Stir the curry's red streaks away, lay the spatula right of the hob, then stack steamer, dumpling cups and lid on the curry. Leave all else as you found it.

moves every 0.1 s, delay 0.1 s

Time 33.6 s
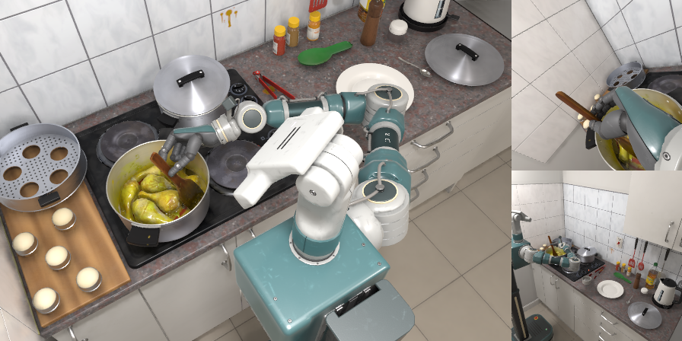C555 R452713399454529416412500548002t515538624i523556625m506555625r490543556l478542551e578705435

hold
hold
hold
hold
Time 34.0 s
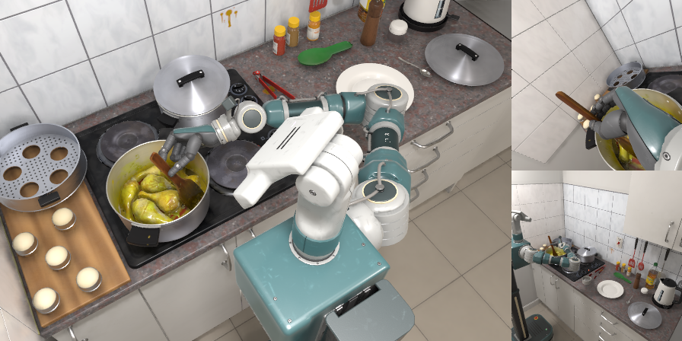C555 R452713399454529416412500548002t515538624i523556625m506555625r490543556l478542551e578705435

hold
Rt502528487m499483490
hold
R499501498
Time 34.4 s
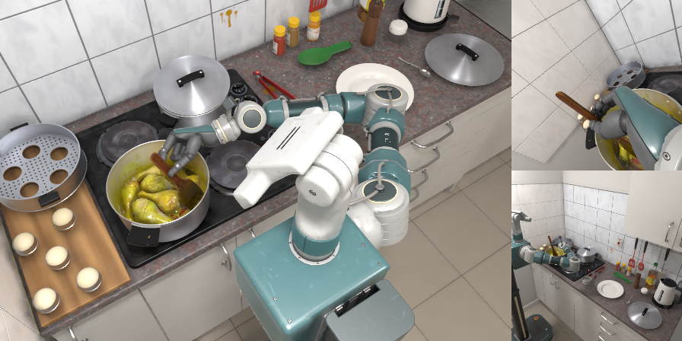C555 R452713399454529416412500548002t515538624i523556625m506555625r490543556l478542551e578705435

R499502498
R500502498
R500502498
R500502498
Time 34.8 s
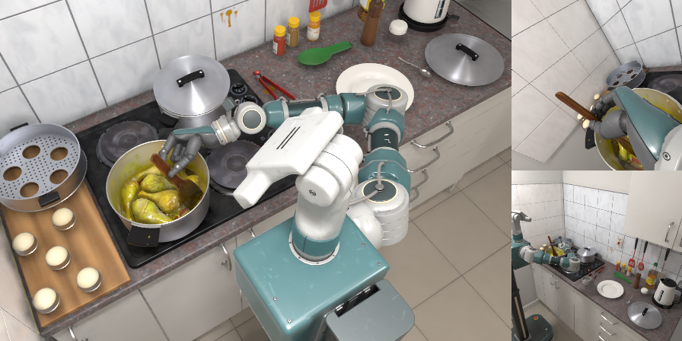C555 R452714399454529416412500548002t515538624i523556625m506555625r490543556l478542551e578705435

R499502498
R499502498
R500502498
R500500498
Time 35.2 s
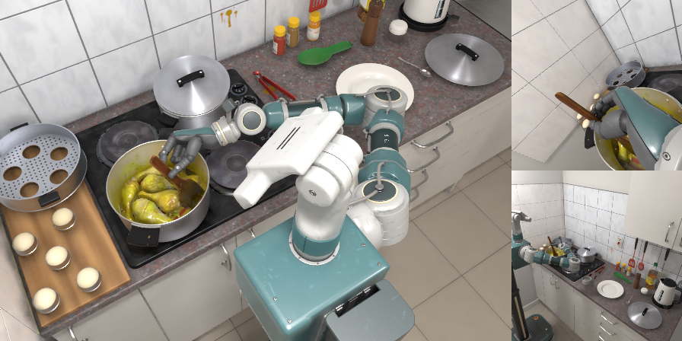C555 R452715399454529416412500548002t515539624i523556625m506555625r490543556l478542551e578706435

hold
hold
hold
hold
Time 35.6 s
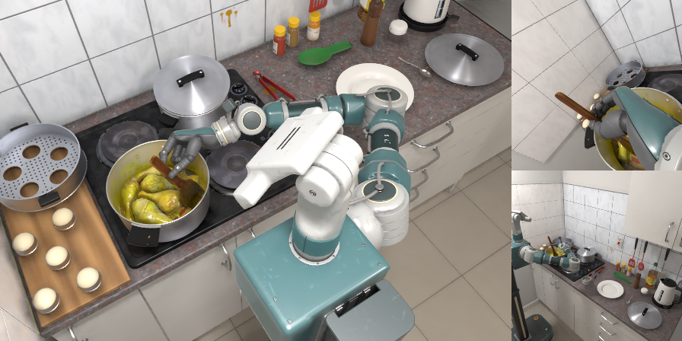C555 R452715399454530416412500548002t515538624i523556625m506555625r490543556l478542551e578706435

hold
hold
hold
hold
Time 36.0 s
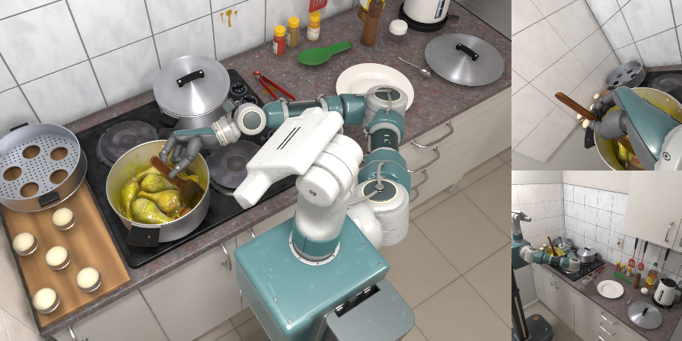C555 R452715399454530416412500548002t515538624i523556625m506555625r490543556l478542551e578706435

hold
hold
hold
hold
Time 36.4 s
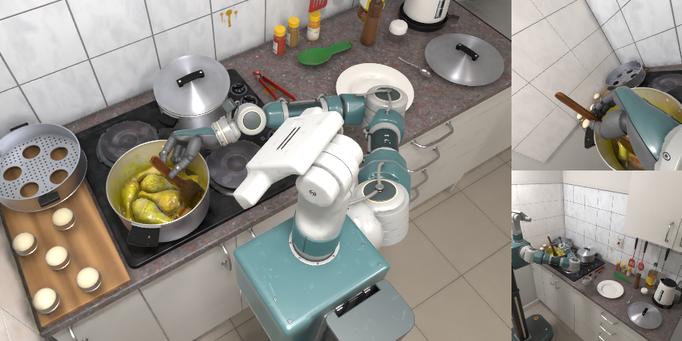C555 R452715399454530416412500548002t515539624i523556625m506555625r490543556l478542551e578706435

R505499500499495500500
R510498500499490500500
R511497498499491500500
R509497493499494501500
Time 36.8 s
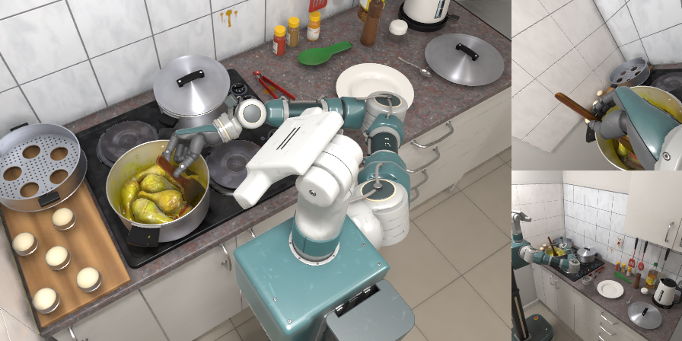C555 R456714399463528411408501539002t514538624i523556625m506555625r490543556l478542551e579710433

R504498488499501501500
R498499483500508500500
R493499481500512499500
R490500484500512500500
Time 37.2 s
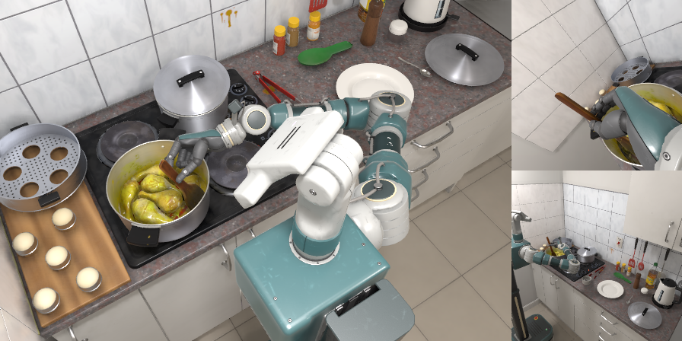C555 R455714393456528415411501546002t514538624i523556625m506555625r490543556l478542551e581705434

R489500490500509500500e493464509
R491499493500506500500e491475506
R492499490e494502502
R493499489500503500500e496529497
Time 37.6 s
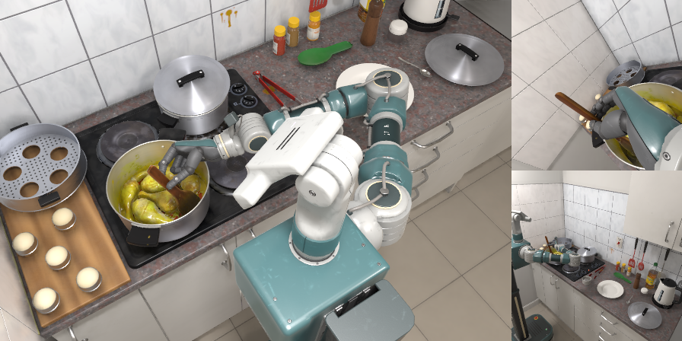C555 R451714390448528419416500554002t514538624i523556625m506555625r490543556l478542551e577696437

R494500495e498528496
R496500504500500500500e498496501
R497500510500497500500e501491502
R499500513500494500500t502527488i498486493e502516496
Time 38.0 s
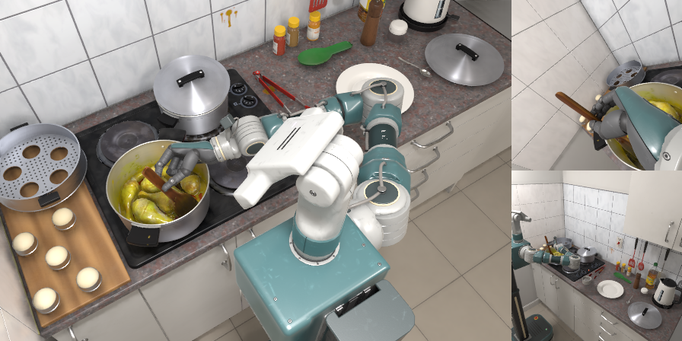C555 R449714392448528419416500554002t515538624i523556625m506555625r490543556l478542551e576700436

R504501512500490500500e503536491
R509500512500486500500e501539489
R511499513500485500500t501528487i497487494
R511499510500488501500
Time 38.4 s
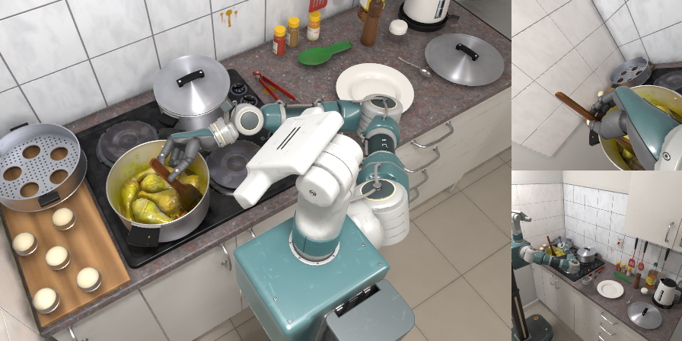C555 R453714398463527411408501538002t515538624i525555624m506554624r490543556l478542551e576714433

R512499503t501529487i496488495
R510499494501501500500
R504500487501507500500
R497500483500511500500
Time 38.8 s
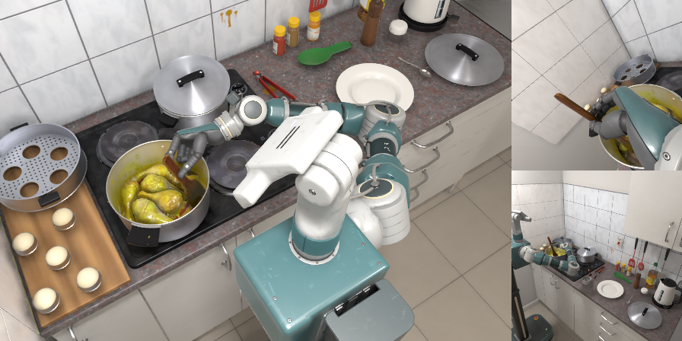C555 R457714397463528411408500538002t514538624i523555624m506554624r490543556l478542551e579714432

R492500482500512500500
R490499484500511500500
R490499488500509500500
R491500490500507500500
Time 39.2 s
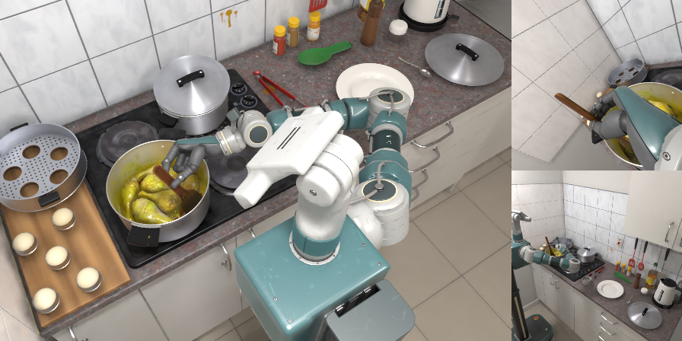C555 R453714392450528418415500552002t514538624i523555624m506554624r490543556l478542551e579703435

R491500491500505500500e492495503
R492500496499501499500e493496503
R494500503499498500500e496487504
R496500510500497500500e498491502
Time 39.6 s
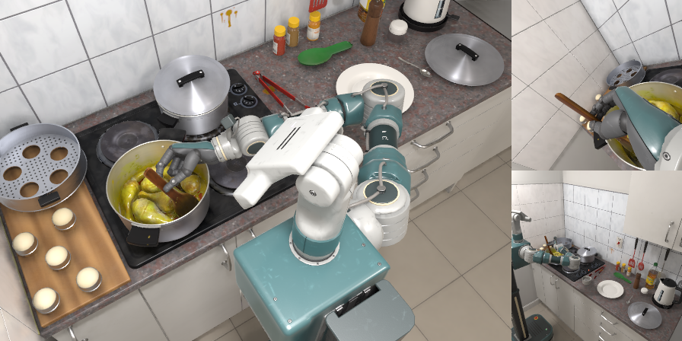C555 R450714391448527419416501554002t514538624i523555625m506554624r490543556l478542551e576700436

R500499511501494500500e503505499
R504499508501491500500e502522495
R507499508500490500500e502529493
R508500511500488500500
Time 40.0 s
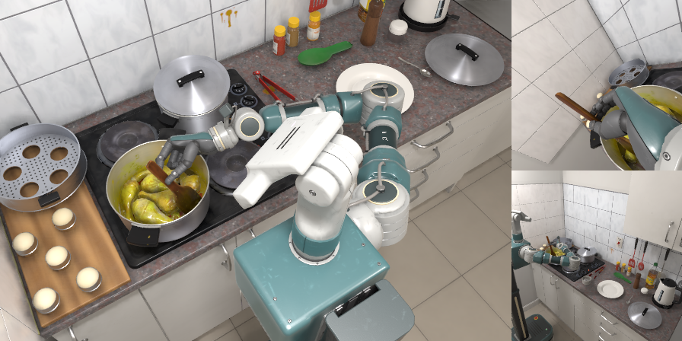C555 R452714396458528414410501544002t514538624i523555625m506554624r490543556l478542551e576706435

R510499511500488501500
R513499506500492501500
R512500501
R507500499
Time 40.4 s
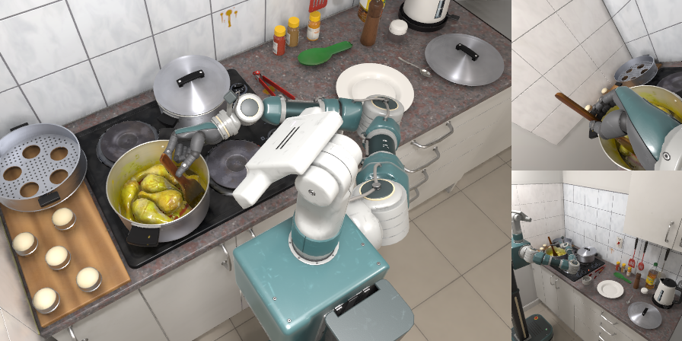C555 R457714399468527409406500533002t514538624i523555624m506554624r490543556l478542551e578712433

hold
hold
hold
hold
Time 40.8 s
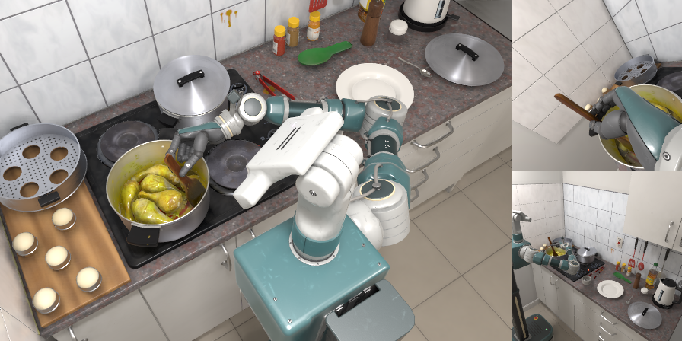C555 R458714399468527409406500533002t514538624i523555624m506554624r490543556l478542551e579712433

hold
R498500491501504500500
R497500483501509499500
R495500480501511499500
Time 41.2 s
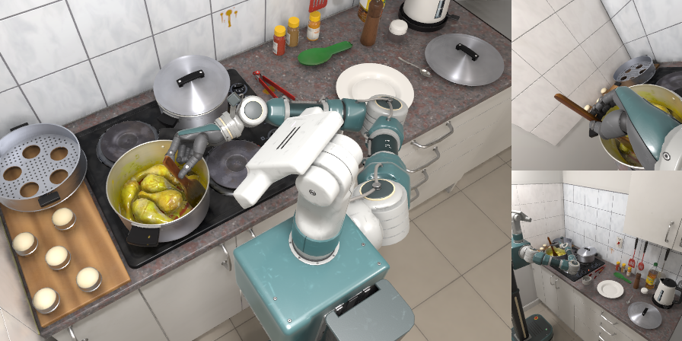C555 R457714396462528412408500539002t514538624i523555624m506554624r490543556l478542551e580710433

R492499482500512500500
R491499487500510500500
R492499490500506500500
R494500488e494498502
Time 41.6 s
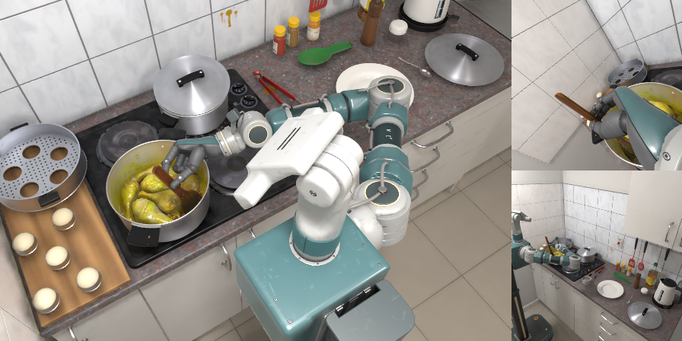C555 R453714391451528418414500552002t514538624i523555624m506554624r490543556l478542551e578696437

R493500489500504500500e497531496
R492500498t503529486i498487494m499484491e496526496
R491499506e493499501
R494500507500498500500
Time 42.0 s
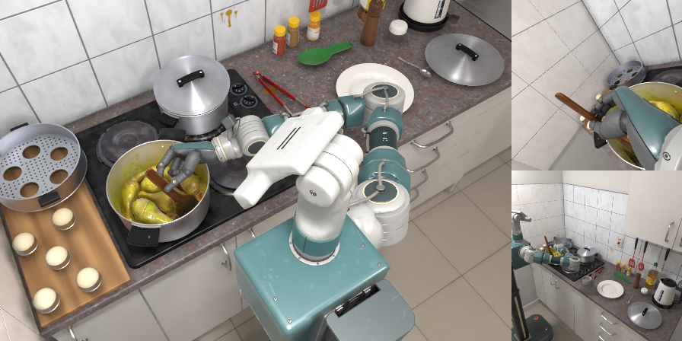C555 R450714391448528419416500554002t514537624i524555624m506554624r490543556l478542551e576702436

R498501506500496500500i497488495m499485491e497484503
R501499506500495500500e501488502
R502499505501495500500
R503499504501495500500t502529487m497484491
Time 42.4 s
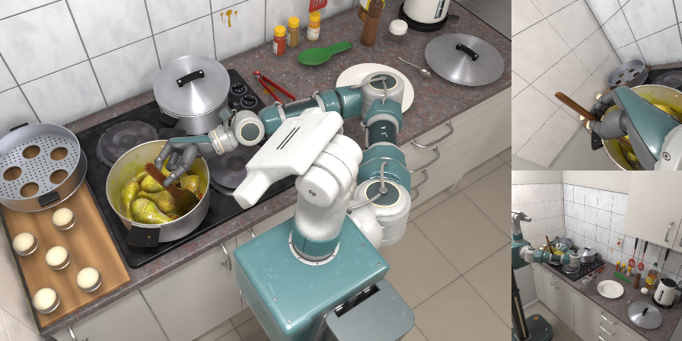C555 R450714394453528416413500549002t515538624i524555624m508554624r490543556l478542551e575698437

R505500507500492500500
R508500511500489500500
R511500511500489500500
R513499507500492500500m500485492
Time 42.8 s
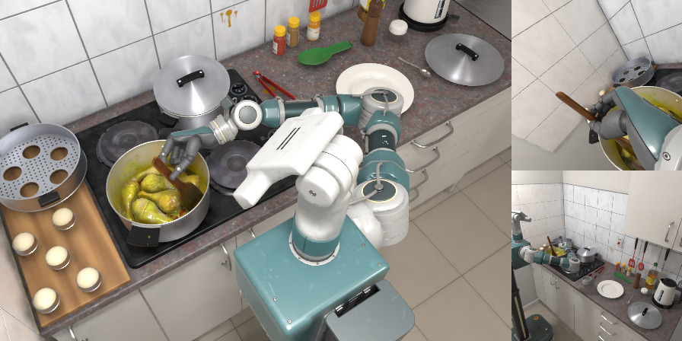C555 R454714398465528410407500536002t515538624i524555625m505554624r490543556l478542551e576709434

R511499499500498500500
R505500489500505500500
R498500483500510500500
R494500481500512500500
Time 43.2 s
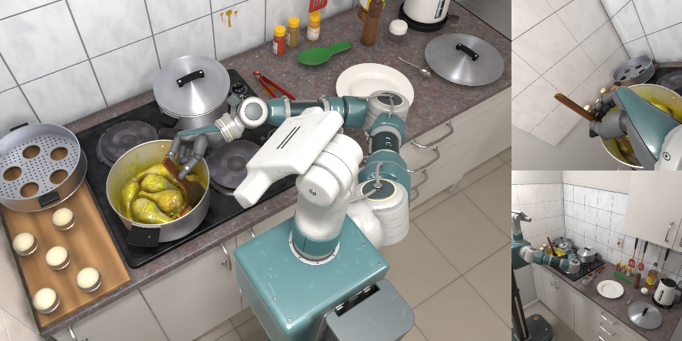C555 R457714396461528412409500541002t514538624i523555625m505554624r490543556l478542551e580707434

R492500484500510500500
R492499488500507500500
R491498488500505500500e486456508
R491498489499505500500
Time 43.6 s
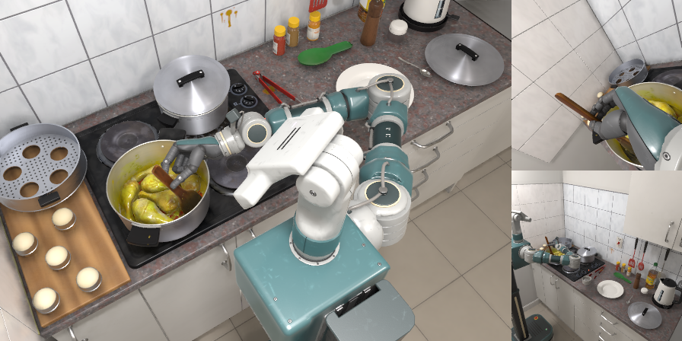C555 R453714391451528417414500551002t514538624i524555625m505554624r490543556l478542551e577692437

R492499495500505500500e480442503
R491500502501504500500e486467501
R491500503501501500500e495508501
R495501504500497499500e510550501
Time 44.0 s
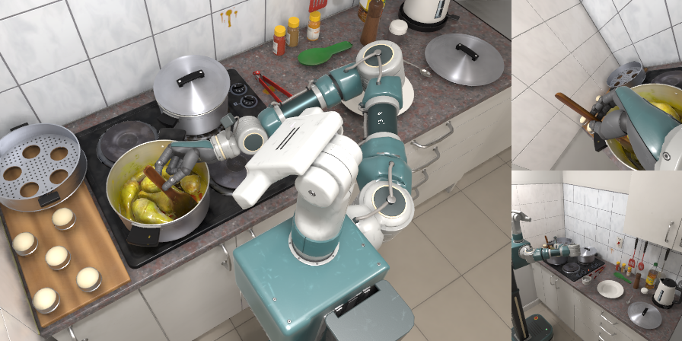C555 R449714391447528420416500555002t514538624i524555625m505554625r490543556l478542551e570678438

R503501507500494499500e517567496
R506500510501494500500e515556493
R506499508501492500500
R506502509500489500500
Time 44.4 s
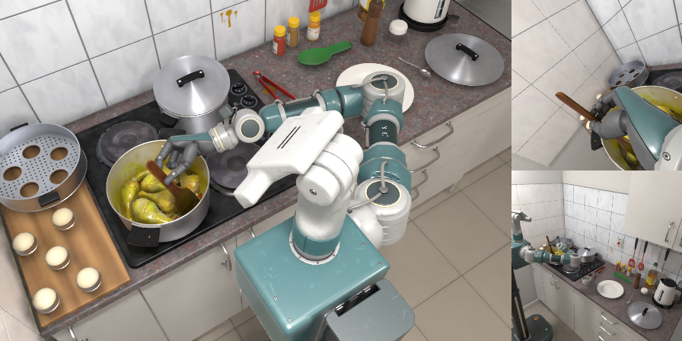C555 R451714395456528415411500546002t514538624i524555625m505554624r490543556l478542551e576701436

R509500512500487500500
R513500512500489500500
R513499504
R508500493500502500500
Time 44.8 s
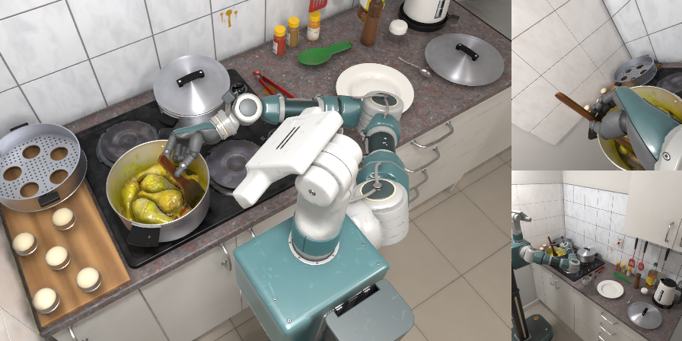C555 R456714400468528409406501534002t514538624i524555625m505554625r490543556l478542551e578710434

R502499485500507500500
R498499483500510500500
R497499486500508500500
hold
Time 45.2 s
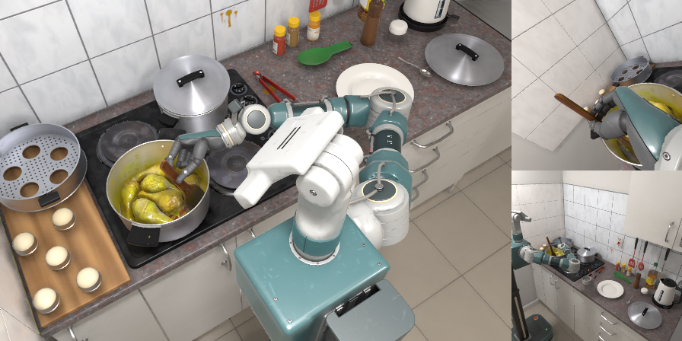C555 R456714394458528414410500544002t514538624i523555625m505554625r490543556l478542551e581705434

R499500497500501500500
hold
hold
hold
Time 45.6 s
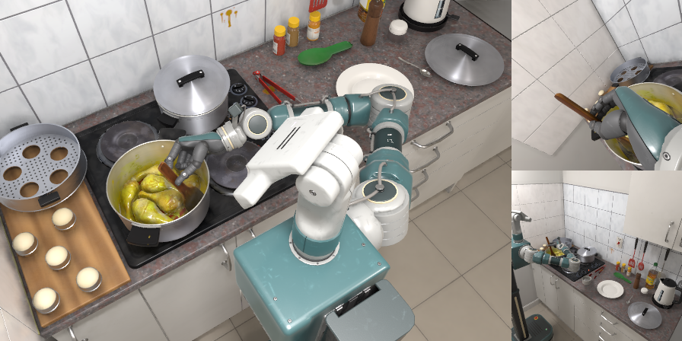C555 R456714394457528414411500545002t514538624i523555625m505554625r490543556l478542551e581704434

hold
hold
hold
hold
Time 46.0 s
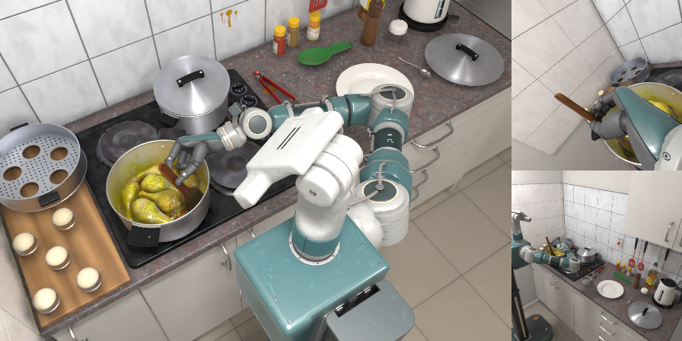C555 R456714394457528414411500545002t514538624i523555625m505554625r490543556l478542551e581704434

hold
R499498502499504502500
R499497506497509503500
R501497509496513503500
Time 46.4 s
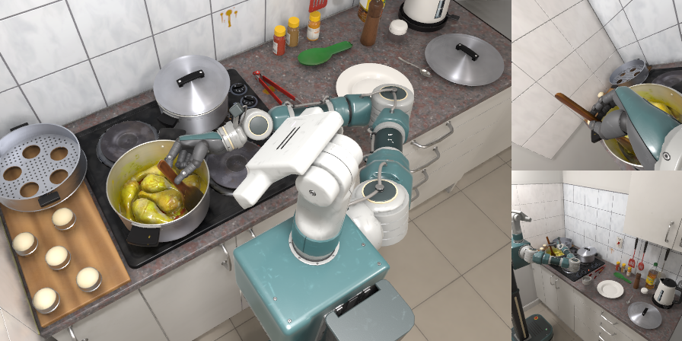C555 R456713396451525416414499550002t514538624i523555625m505554625r490543556l478542551e582703434

R501495510495515504500
R502494511494517506500e502451504
R503494513493519507500
R504497515494520505500
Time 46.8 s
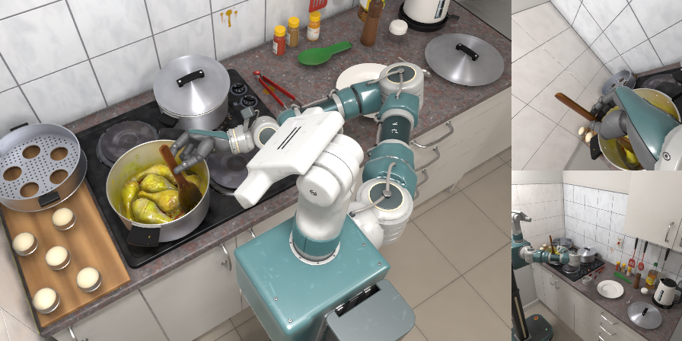C555 R456711402430513430429498570002t514538624i523555625m505554625r490543556l478542551e584685435

R506498514494519505500
R504498509495515504500
R500499501497510503500
R495499492499505502500
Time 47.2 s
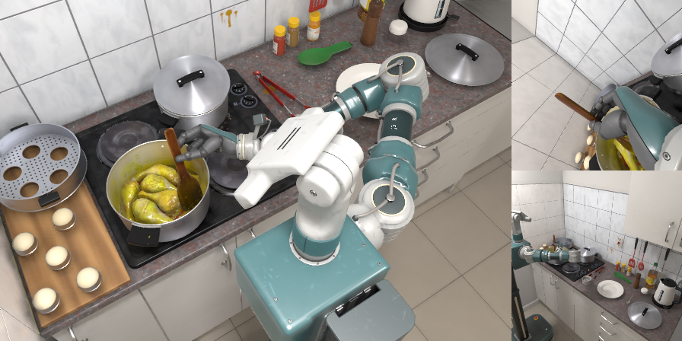C555 R457710407415504447447500585002t514538624i523555625m505554625r490543556l478542551e583682436

R492500485
R490500482
R489499482
R492499487
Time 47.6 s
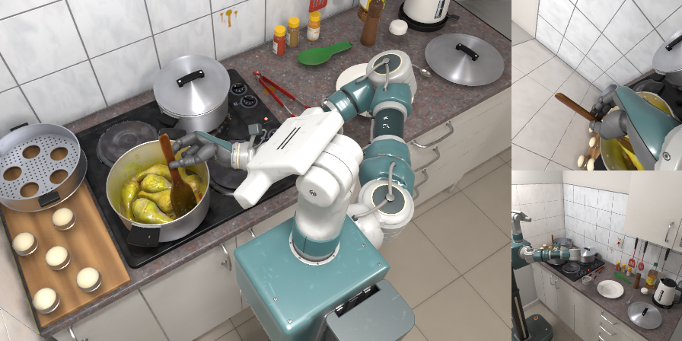C555 R453710401415503448448500585002t514538624i523555625m505554625r490543556l478542551e575682438

R497499495
R504500503
R509500510e518498497
R511500514
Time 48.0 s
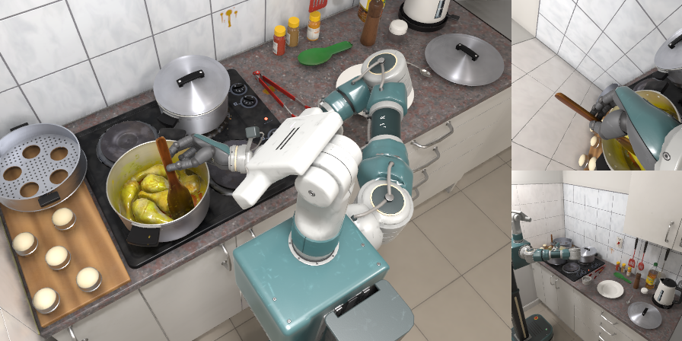C555 R454710402415503448448500585002t514538624i523555625m505554625r490543556l478542551e577682437

R509499516
R506499517
R504499517
R502500509
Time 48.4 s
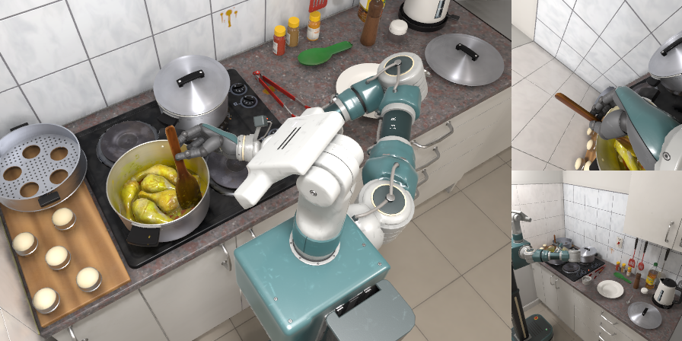C555 R458710410415504448448500585002t514538624i523555625m505554625r490543556l478542551e585683435

R499500495
R496499484
R493499479
R491500479
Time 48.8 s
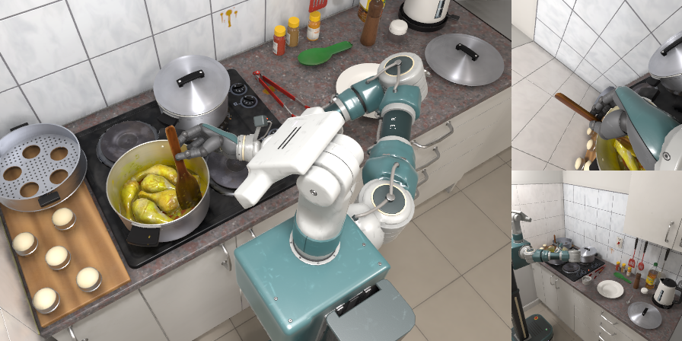C555 R457710406415503448448500585002t514538624i523555625m505554625r490543556l478542551e582682436

R490500481
R490500484i497487494m500485491
R491500488
R497499496
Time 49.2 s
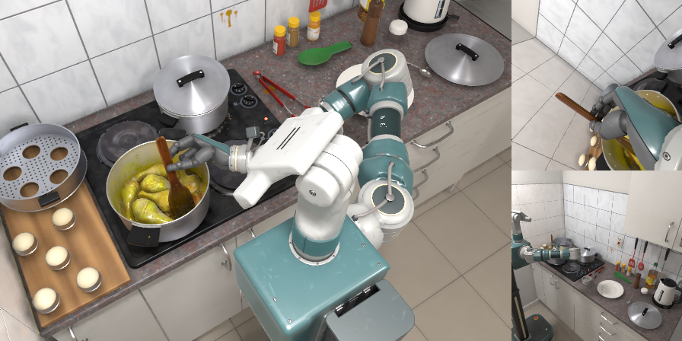C555 R452710400415503448448500585002t514537624i523555625m503554624r490543556l478542551e574682438

R505499505
R511499512
R511500515e521500495
R508500516
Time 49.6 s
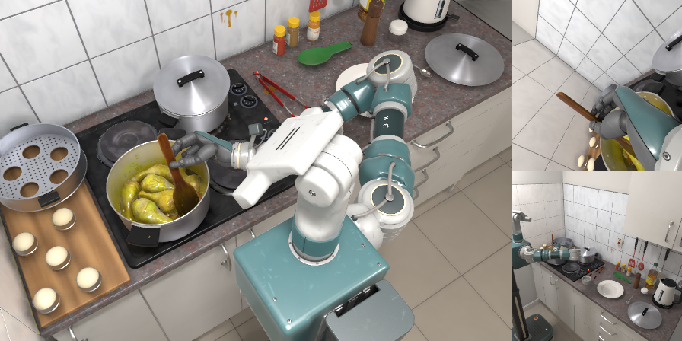C555 R456710405415503448448500585002t514537624i522555625m503554624r490543556l478542551e580682437

R505500517
R503499513
hold
R499499494
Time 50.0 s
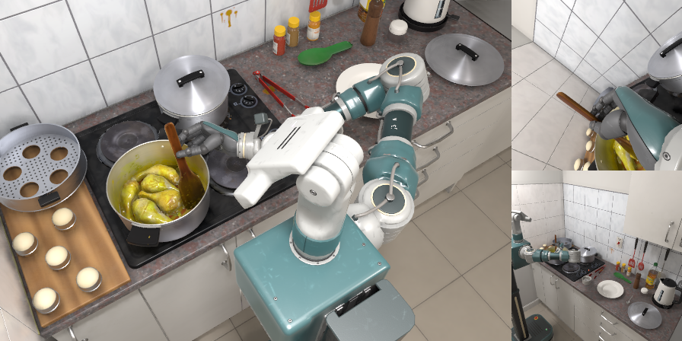C555 R458710410415504448448500585002t514537624i522555625m503554624r490543556l478542551e585683435

R496500485t503530486i498486493m502486492
R493500480
R491500480
R489500481
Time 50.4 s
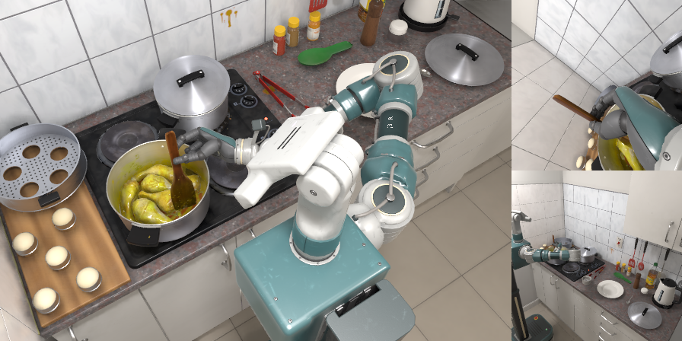C555 R455710404415503448448500585002t514537624i522554624m509554624r490543556l478542551e579682437

R488500482i498488495
R492499489
R501499500
R509499509
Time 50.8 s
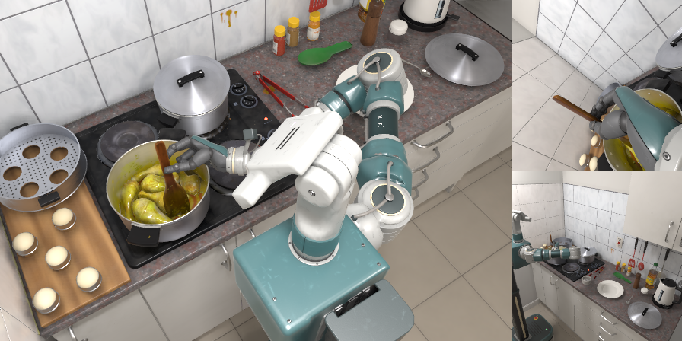C555 R452710400415503448448500585002t514537624i523554624m509554624r490543556l478542551e574682438

R512500513
R510500515
R507499516m496484491e518499495
R504499516
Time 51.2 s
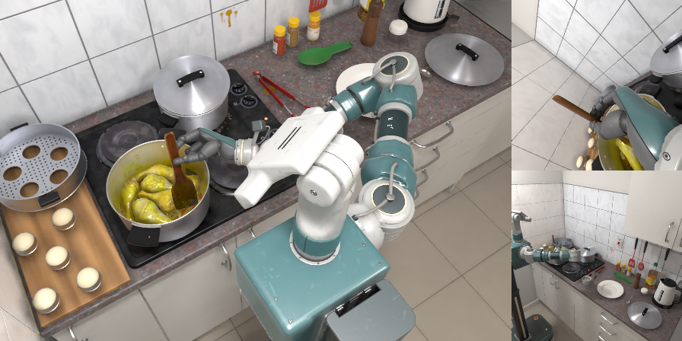C555 R457710407415503448448500585002t514537624i523554624m508554624r490543556l478542551e583682436

R502500516
R502500512
R501499505t505530486m500485492
hold
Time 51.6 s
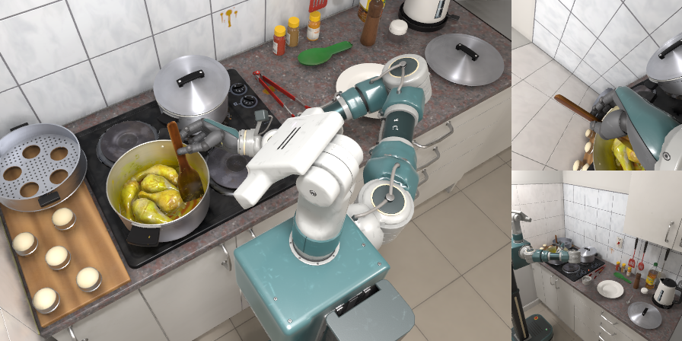C555 R458710413415504448448500585002t513538624i522555624m504555624r490543556l478542551e586683435

hold
hold
Rm502487493
R499499498
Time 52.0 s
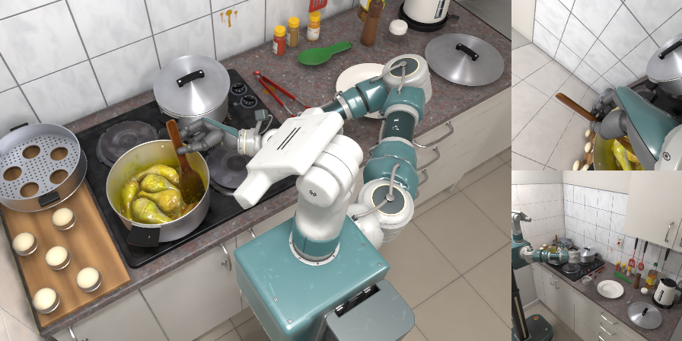C555 R458710413415504448448500585002t513537624i522555624m503554624r490543556l478542551e586683435

hold
hold
hold
hold
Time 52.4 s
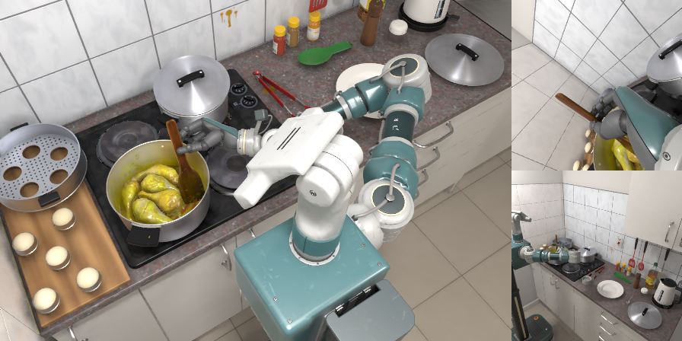C555 R458710413415504448448500585002t513537624i522555624m503554624r490543556l478542551e586683435

hold
hold
hold
hold
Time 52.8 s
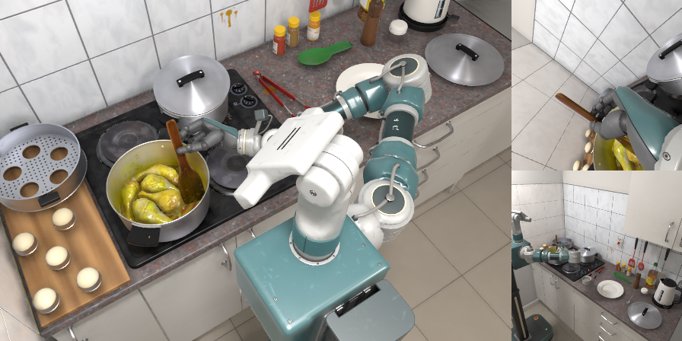C555 R458710413415504448448500585002t513537624i522555624m503554624r490543556l478542551e586683435

hold
hold
Rt503530486
hold
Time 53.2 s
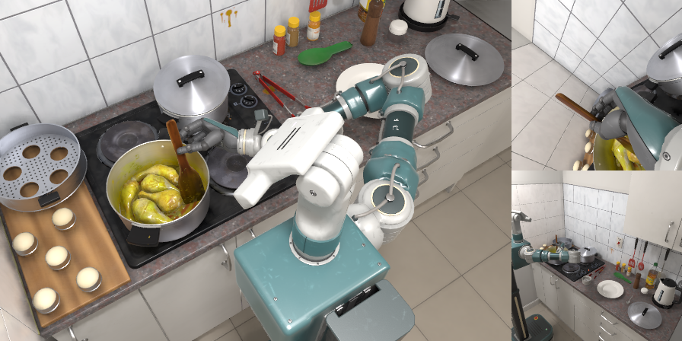C555 R458710413415504448448500585002t513537624i522555624m503554624r490543556l478542551e586683435

hold
hold
hold
hold
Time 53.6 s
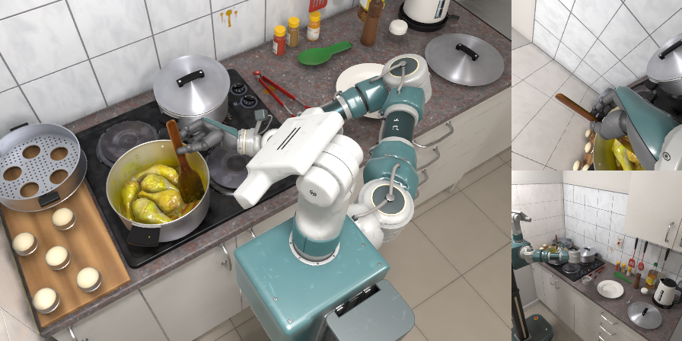C555 R458710413415504448448500585002t513538624i522555624m503554624r490543556l478542551e586683435

hold
hold
hold
hold
